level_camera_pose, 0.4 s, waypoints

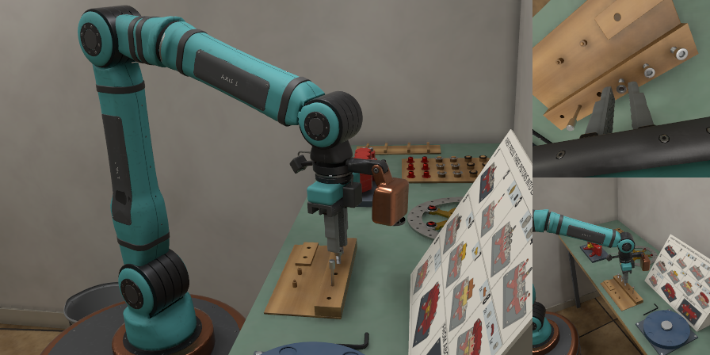R 88 441 904, 0 100 0, 57 0 82, 19. Camera 505, -3 32 95, 100 9 0
R522610476500600500557500582019

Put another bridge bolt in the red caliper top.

R522613476
